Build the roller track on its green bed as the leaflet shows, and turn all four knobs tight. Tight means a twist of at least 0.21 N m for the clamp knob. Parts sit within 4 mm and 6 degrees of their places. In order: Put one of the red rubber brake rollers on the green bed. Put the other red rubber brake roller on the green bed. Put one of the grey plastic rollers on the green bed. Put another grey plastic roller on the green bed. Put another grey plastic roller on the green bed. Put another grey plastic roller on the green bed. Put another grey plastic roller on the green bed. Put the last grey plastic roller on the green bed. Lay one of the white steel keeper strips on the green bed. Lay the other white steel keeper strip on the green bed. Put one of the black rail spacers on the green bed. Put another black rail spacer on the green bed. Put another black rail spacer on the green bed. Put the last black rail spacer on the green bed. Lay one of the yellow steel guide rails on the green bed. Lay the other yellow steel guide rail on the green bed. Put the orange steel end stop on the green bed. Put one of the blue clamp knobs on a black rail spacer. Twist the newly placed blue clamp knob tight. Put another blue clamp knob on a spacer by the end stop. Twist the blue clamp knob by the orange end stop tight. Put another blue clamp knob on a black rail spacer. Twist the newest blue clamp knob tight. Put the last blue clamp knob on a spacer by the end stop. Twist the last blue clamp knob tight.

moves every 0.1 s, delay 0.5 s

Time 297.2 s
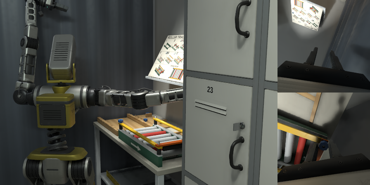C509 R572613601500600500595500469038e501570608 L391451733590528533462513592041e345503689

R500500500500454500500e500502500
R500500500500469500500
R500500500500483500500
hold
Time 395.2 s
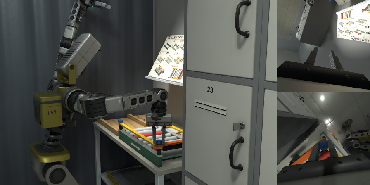C509 R520613576500600500403500525027e457564542 L457451701579528446553513584041e394503713

hold
hold
R501499501500500500511
hold
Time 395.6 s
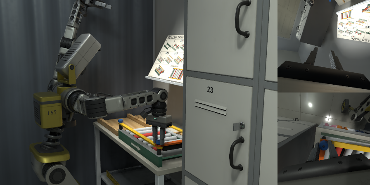C509 R520613576500600500428500569027e457564542 L457451701579528446553513584041e394503713

hold
hold
R500500500500496500500
R500500500500477500500
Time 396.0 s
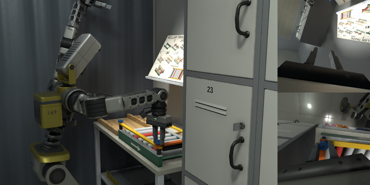C509 R520613577500600500429500570038e457564543 L457451701579528446553513584041e394503713

R500500500500456500500
R500500500500447500500
R500500500500445500500e500505499
R500500500500445500500
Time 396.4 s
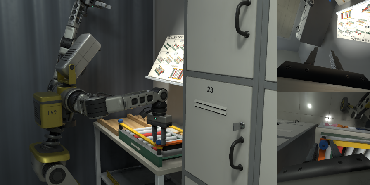C509 R520613577500600500428500570038e457564543 L457451701579528446553513584041e394503713

R500500500500445500500
R500500500500445500500
R500500500500445500500
R500500500500445500500
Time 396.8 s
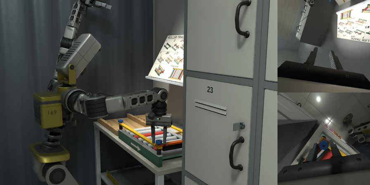C509 R520613577500600500401500513038e457564543 L457451701579528446553513584041e394503713

R500500500500445500500
R500500500500445500500e501503500
R500500500500445500500
R500500500500445500500
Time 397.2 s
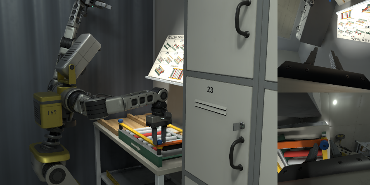C509 R520613577500600500431500428038e457565542 L457451701579528446553513584041e394503713

R500500500500445500500
R500500500500445500500
R500500500500445500500e500504499
R500500500500445500500
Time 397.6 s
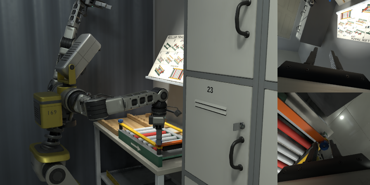C509 R520613577500600500507500400038e457566542 L457451701579528446553513584041e394503713

R500500500500445500500
R500500500500445500500
R500500500500445500500
R500500500500445500500
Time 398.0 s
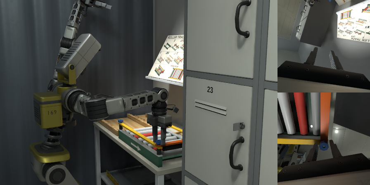C509 R520613577500600500579500438038e457566542 L457451701579528446553513584041e394503712

R500500500500448500500e500504500
R500500500500461500500 Le500501504
R500500500500476500500
R499500499500489500500
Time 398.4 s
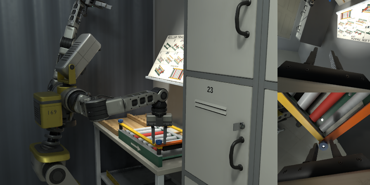C509 R520613577500600500600500506038e457566542 L457451701579528446553513584041e394503712

hold
hold
R500500501500500500481
hold
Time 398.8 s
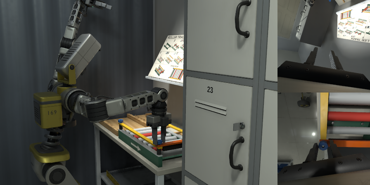C509 R520613577500600500572500569038e457567542 L457451701579528446553513584041e394503713

R500500500
hold
R501500500501504500500
R501500500501523500500
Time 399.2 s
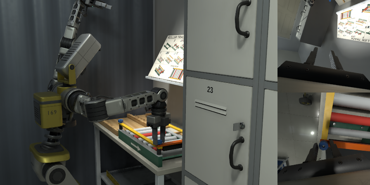C509 R520613577500600500570500571030e457567542 L457451701579528446553513584041e394503713

R501500500500543500500
R501500500500551500500
R501500500500553500500
R501500500500554500500e501502500
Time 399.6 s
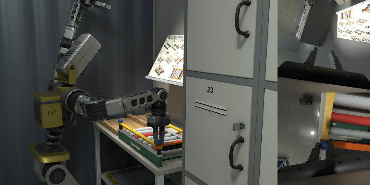C509 R520613577500600500571500571027e457567542 L457451701579528446553513584041e394503713

R500500500500554500490
R500500500500553500500
R500500500500553500500
R500500500500554500500
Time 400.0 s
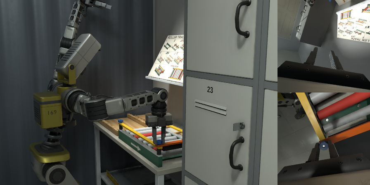C509 R520613577500600500600500506027e457566542 L457451701579528446553513584041e394503713

R500500500500554500500e501501500
R500500501500553500500
R500500501500553500500
R500500501500554500500
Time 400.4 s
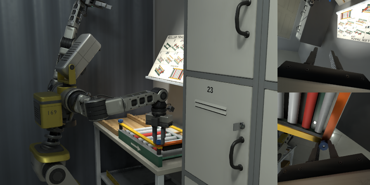C509 R520613577500600500580500440027e457566542 L457451701579528446553513584041e394503713

R500499501500554500500
R500499501500553500500
R500499501500553500500e500502500
R500499501500553500500
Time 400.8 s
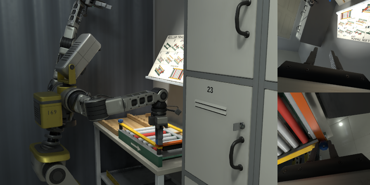C509 R520613577500600500501500400027e457566542 L457451701579528446553513584041e394503712

R500499501500554500500
R500499501500554500500
R500499501500551500500
R500499501500538500500
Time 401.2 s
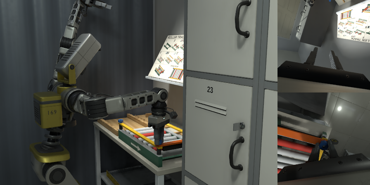C509 R520613576500600500428500430027e457565542 L457451701579528446553513584041e394503713

R500499501500524500500
R500499501500512500500
hold
hold
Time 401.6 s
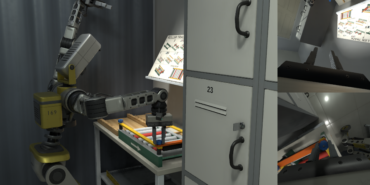C509 R520613576500600500400500502027e457564542 L457451701579528446553513584041e394503714

R501499501501501500511
Re502504500
R500498500
R499489500
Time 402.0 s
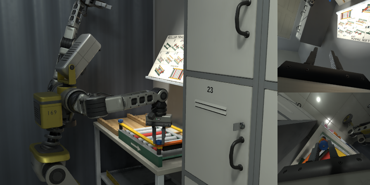C509 R520613576500600500403500523027e457564543 L457451701579528446553513584041e394503713

R498478499499500500522
R491469494
R480465488500500500500
R469467483e465477494
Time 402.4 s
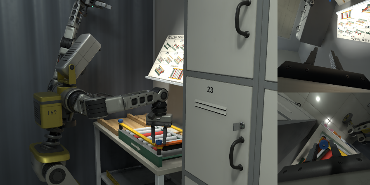C509 R520613577500600501403500524038e457565542 L457451701579528446553513584041e394503713

R462473481e452464497
R459476482e447460503
R461477484e451470506
R470481487e464485505
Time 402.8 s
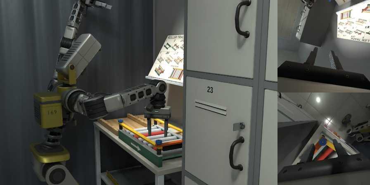C509 R516601574500600500403500524060e454563542 L457451701579528446553513584041e394503713

R479487491e478496502 Le500499498
R489494495
hold
hold
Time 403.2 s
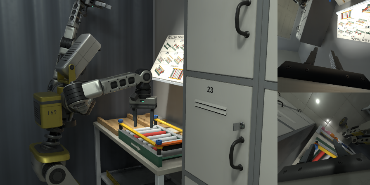C509 R501590567500600500403500524060e437551541 L457451701579528446553513584041e394503713

hold
hold
hold
R501501500
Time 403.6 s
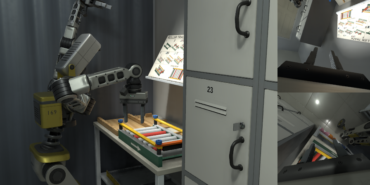C509 R493586564500600500403500524060e426547543 L457451701579528446553513584041e394503712

hold
hold
hold
hold
hold
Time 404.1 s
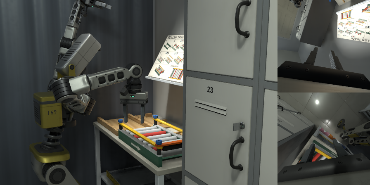C509 R493586564500600500403500524060e426547543 L457451701579528446553513584041e394503712

hold
hold
hold
hold
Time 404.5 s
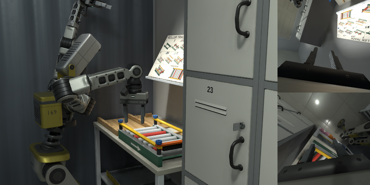C509 R493586564500600500403500524060e426547543 L457451701579528446553513584041e394503712

hold
hold
hold
hold
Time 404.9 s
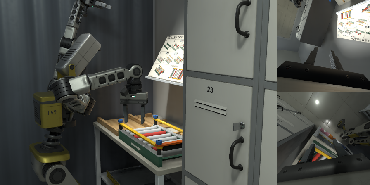C509 R493586564500600500403500524060e426547543 L457451701579528446553513584041e394503712

done
